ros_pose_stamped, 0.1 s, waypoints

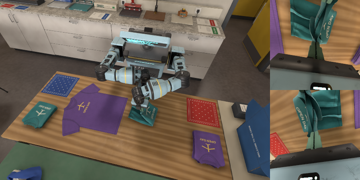R 390 69 949, 15 17 -98, -11 -98 -18, 2. L 514 53 950, -14 18 -97, 12 98 16, 2. Base. Camera 1150 106 1865, -66 -12 -74, -21 98 4
right_pose: {position: {x: 0.3904, y: 0.0687, z: 0.9490}, orientation: {x: -0.992, y: 0.060, z: -0.068, w: 0.088}}
right_gripper: {position: 0.0021}
left_pose: {position: {x: 0.5138, y: 0.0528, z: 0.9495}, orientation: {x: -0.053, y: -0.992, z: -0.084, w: 0.074}}
left_gripper: {position: 0.0024}
base: {forward: 0.0000, left: 0.0000, turn_left: 0.000}

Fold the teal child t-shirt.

right_pose: {position: {x: 0.3906, y: 0.0699, z: 0.9482}, orientation: {x: -0.992, y: 0.060, z: -0.068, w: 0.089}}
right_gripper: {position: 0.0000}
left_pose: {position: {x: 0.5139, y: 0.0531, z: 0.9495}, orientation: {x: -0.054, y: -0.992, z: -0.082, w: 0.074}}
left_gripper: {position: 0.0001}
base: {forward: -0.0001, left: -0.0008, turn_left: 0.000}
